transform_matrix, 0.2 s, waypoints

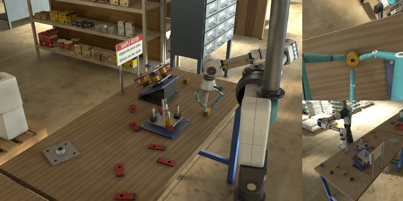R 275 -601 20, 1 0 -100, 86 51 0, 44, tips 0 -29 168, 25 14 168, -25 14 169. Base. Camera 44 1062 988, 28 -83 -48, -95 -31 -1
matrix: -0.509 0.861 0.005 0.275 0.861 0.509 -0.001 -0.601 -0.004 0.004 -1.000 0.020; gripper: 0.044; thumb: 0.000 -0.029 0.168; index: 0.025 0.014 0.168; middle: -0.025 0.014 0.169
base: 0.000 0.000 0.000

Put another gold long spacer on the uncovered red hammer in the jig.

matrix: -0.510 0.860 0.006 0.275 0.860 0.510 -0.001 -0.601 -0.004 0.005 -1.000 -0.018; gripper: 0.047; thumb: 0.000 -0.030 0.167; index: 0.026 0.014 0.167; middle: -0.025 0.015 0.167
